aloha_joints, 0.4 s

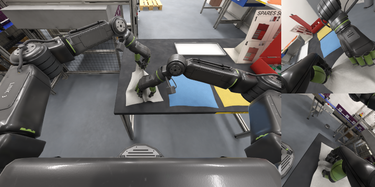R joints 74 39 -81 113 87 -57 -14, 394 -26 25, 0 0 -100, 10 100 0, 31, tips 16 24 124, 21 70 126, 4 71 126, -13 71 122, -28 73 109. L joints 90 20 -86 70 113 -65 -44, 537 -12 93, 0 0 -100, -1 100 0, 0, tips 17 -45 121, 18 -56 127, 3 -43 123, -12 -47 122, -28 -49 109. Torso joints 364. Base. Head 0 55. Camera 95 -1 471, 57 0 -82, 0 -100 0
[1.570, 0.342, -1.508, 1.221, 1.981, -1.130, -0.770, 0.00, 0.017, -0.045, 0.121, 0.018, -0.056, 0.127, 0.003, -0.043, 0.123, -0.012, -0.047, 0.122, -0.028, -0.049, 0.109, 1.298, 0.686, -1.413, 1.970, 1.525, -1.003, -0.252, 0.33, 0.016, 0.024, 0.124, 0.021, 0.070, 0.126, 0.004, 0.071, 0.126, -0.013, 0.071, 0.122, -0.028, 0.073, 0.109, 0.364, 0.000, 0.000, 0.000, 0.000, 0.962]

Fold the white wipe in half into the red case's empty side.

[1.570, 0.341, -1.508, 1.219, 1.981, -1.131, -0.772, 0.00, 0.019, -0.065, 0.111, 0.020, -0.035, 0.118, 0.005, -0.039, 0.120, -0.012, -0.047, 0.122, -0.028, -0.049, 0.109, 1.283, 0.688, -1.420, 1.967, 1.510, -0.993, -0.259, 0.34, 0.015, 0.023, 0.125, 0.021, 0.070, 0.126, 0.004, 0.071, 0.126, -0.013, 0.071, 0.122, -0.027, 0.072, 0.109, 0.364, 0.000, 0.000, 0.000, 0.002, 0.960]
